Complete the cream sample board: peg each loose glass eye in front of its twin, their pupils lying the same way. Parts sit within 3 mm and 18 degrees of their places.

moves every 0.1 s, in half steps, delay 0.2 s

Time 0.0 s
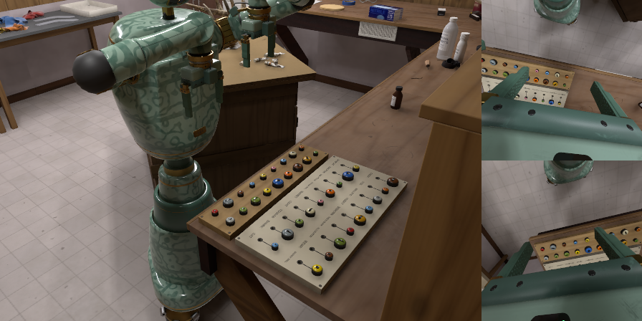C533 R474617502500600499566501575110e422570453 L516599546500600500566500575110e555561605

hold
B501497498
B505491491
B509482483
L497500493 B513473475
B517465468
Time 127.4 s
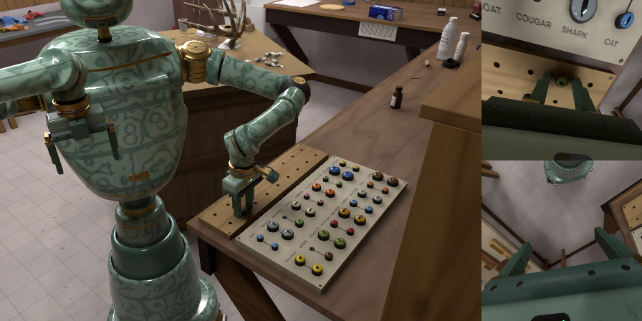C533 R414617433499600499590501545110e348570407 L500674455500600500435500424039e540612515

L498500501
L498498501
L498486501
L500468500
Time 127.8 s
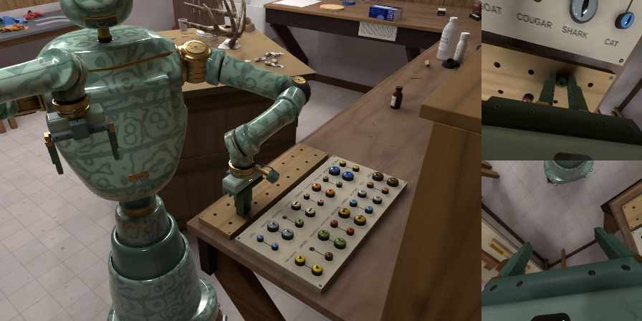C533 R414617433499600499590501545110e348570407 L500673455499600500435500424021e540611515

L512458497
L528454495
L554462490
L578474485
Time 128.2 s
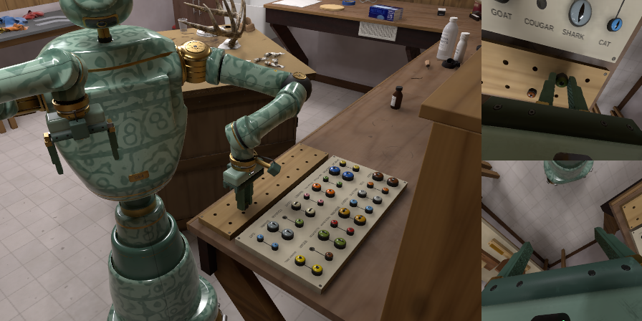C533 R414617433499600499590501545110e348570407 L502667454500600500435500424021e541609515

L589490480
L591506480
L573520484
L550528491
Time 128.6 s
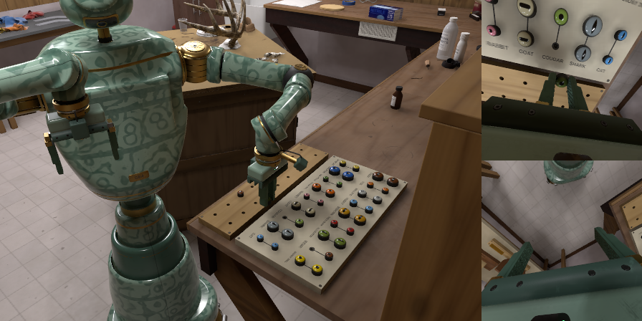C533 R414617433499600499590501545110e348570407 L519663451499600500435500424021e543604519

L526530496
L508524499
L500514500
L498506501
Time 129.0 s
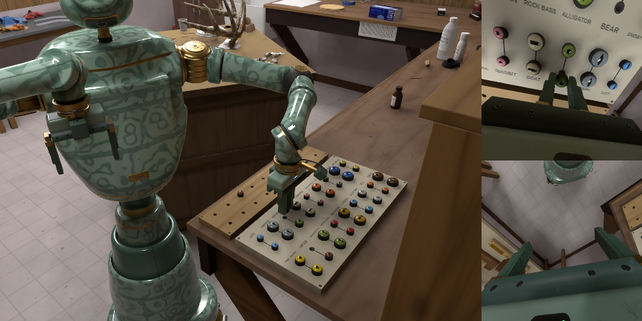C533 R414617433499600499590501545110e348570407 L528668449500600500435500424021e542605520

hold
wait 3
L500500500
L500504500
L500510500
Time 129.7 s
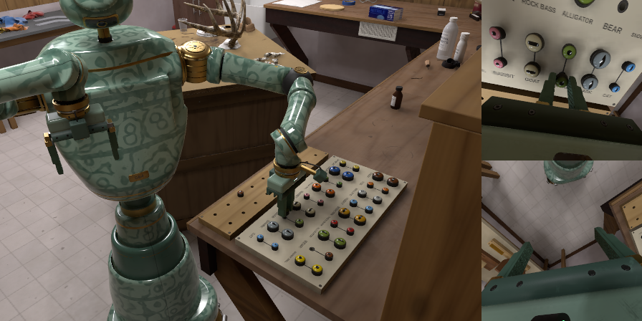C533 R414617433499600499590501545110e348570407 L528670449500600500435500424021e542606520

L500512500
L498510501
L498510501
L500510500
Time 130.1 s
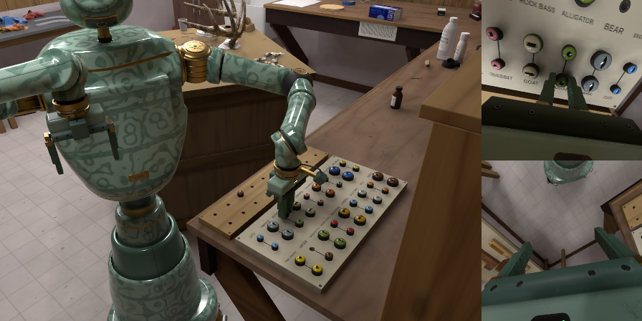C533 R414617433499600499590501545110e348570407 L528672449500600500435500424021e542607519

L500508500
L500504500
hold
hold
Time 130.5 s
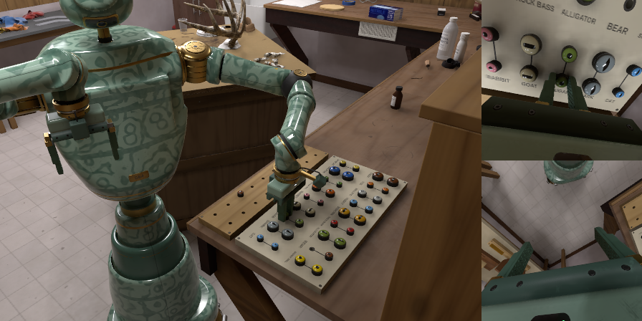C533 R414617433499600499590501545110e348570407 L528674448500600500435500424021e542608519

L500500500
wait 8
L500500500500500500512
hold
hold
hold
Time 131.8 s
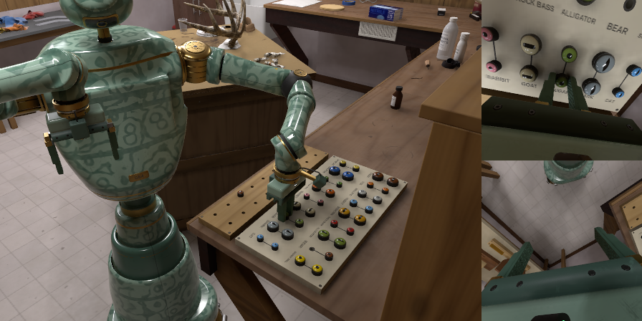C533 R414617433499600499590501545110e348570407 L528674448500600500435500424034e542608519

L499492503
L499480503
L494470507
L482464515
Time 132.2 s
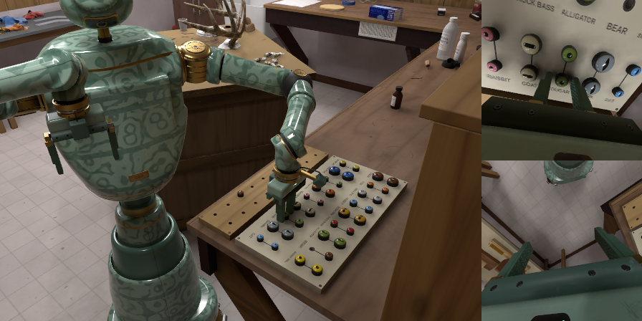C533 R414617433499600499590501545110e348570407 L528673449500600500435500424033e542608519

L466466528
L447476545
L431488559
L420496570
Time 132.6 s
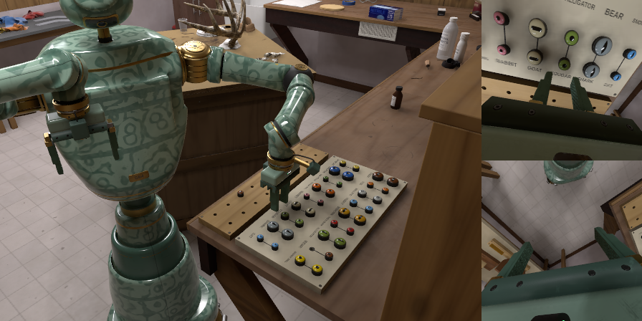C533 R414618433499600499590501545110e348570407 L523666453500600500435500424033e543605522

L418502571
L425512566
L439522554
L457532538
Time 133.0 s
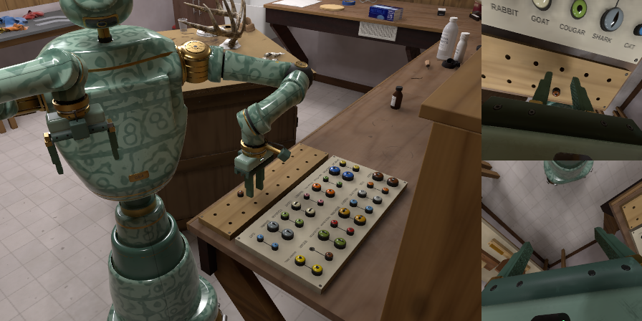C533 R414617433499600499590501545110e348570407 L506665467500600499435500424033e544605529

L476532520
L490528508
L497520503500500500500
hold
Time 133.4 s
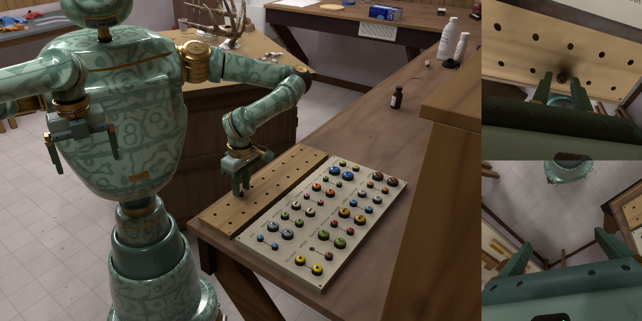C533 R414617433499600499590501544110e348570407 L498671474500600500435500424033e543609531

hold
hold
L500500500
L498502501
L498502501
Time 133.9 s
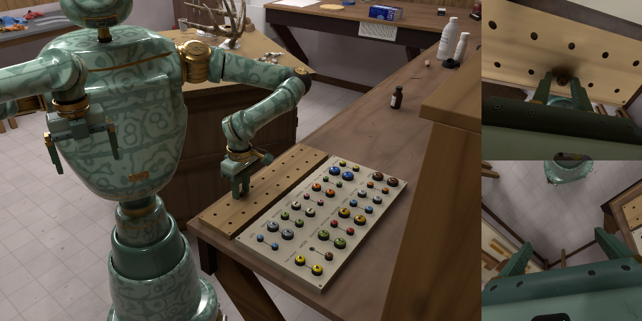C533 R414617433499600499590501545110e348570407 L498673474500600500435500424033e543610531

hold
hold
L500500500500500500467
hold
hold
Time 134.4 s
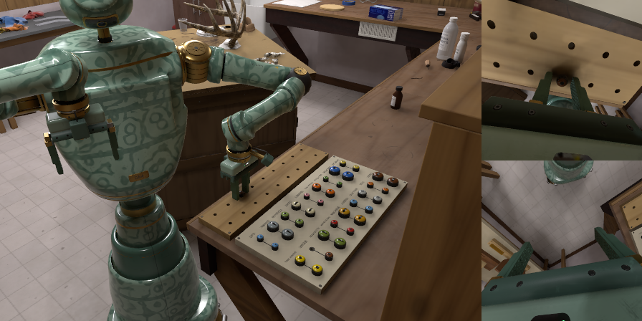C533 R414617433499600499590501545110e348570407 L498674474500600500435500424033e543610531

hold
L498490501
L498474501
L504460494
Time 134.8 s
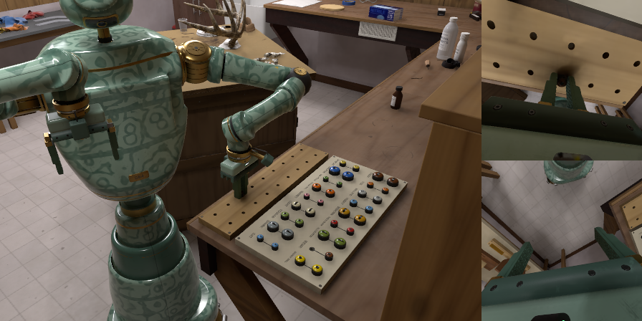C533 R414618433499600499590501545110e348570407 L498674474500600500435500424017e543610531

L511454485
L524458469
L539470451
L552482435
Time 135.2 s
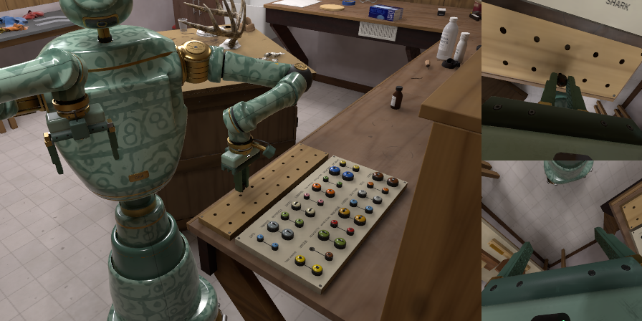C533 R414617433499600499590501545110e348570407 L500665471500600500435500424017e544607530

L561492425
L563496420
L565498419
L565498419
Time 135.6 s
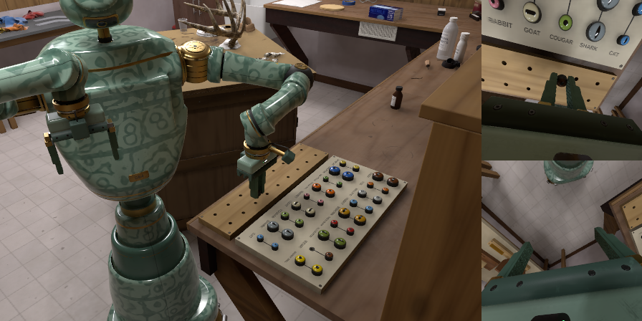C533 R414617433499600499590501545110e348570407 L512662457499600501435500424017e543605524

L565498419497500499500
L565500419
L565500419
L562502422
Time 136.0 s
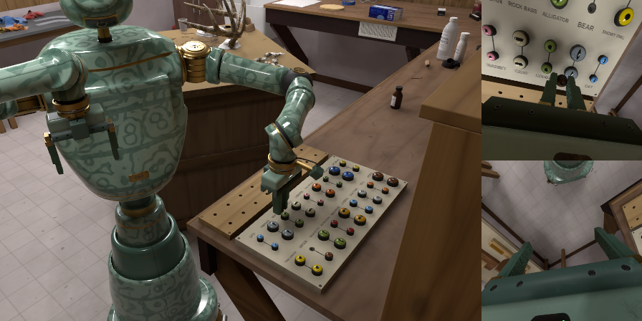C533 R414617433499600499590501545110e348570407 L526662439499600501435500424017e541604512

L558508428
L547518443
L533528459
L519530477497500499500
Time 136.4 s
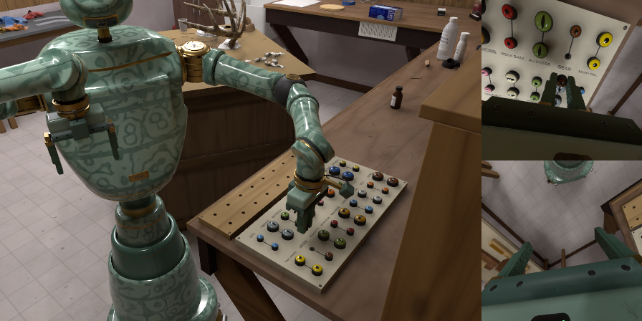C533 R414617433499600499590501545110e348570407 L538664423499600501435500424017e534603497

L508528493
L502520499
hold
hold
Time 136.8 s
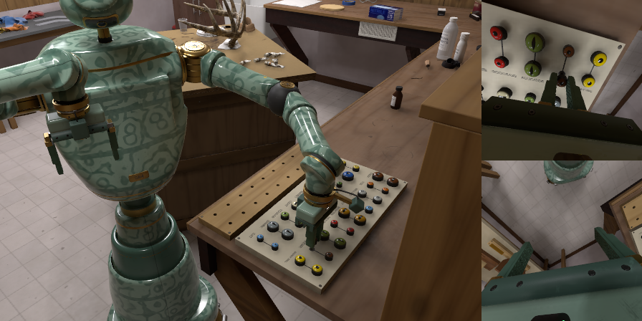C533 R414618433499600499590501545110e348570407 L542670419499600500435500424017e530606490

hold
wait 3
L498502501
L498506501
L500510500
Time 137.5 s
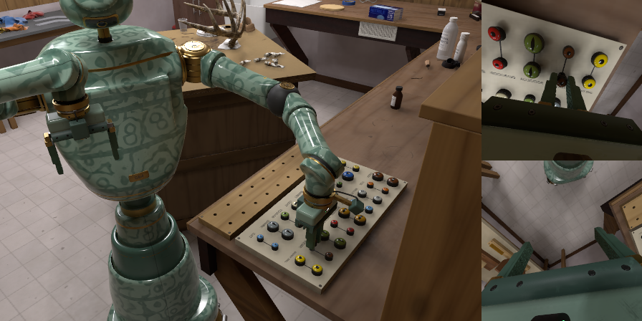C533 R414618433499600499590501545110e348570407 L542670419500600500435500424017e530606490

L501510502
L501510502
L500512500
L500512500
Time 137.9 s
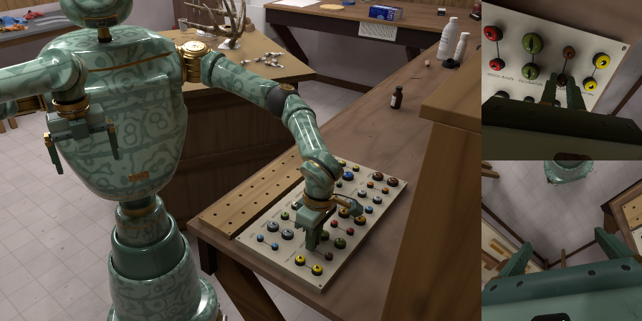C533 R414617433499600499590501545110e348570407 L542672419499600500435500424017e529607490

L500508500
hold
hold
L500498500500500500514
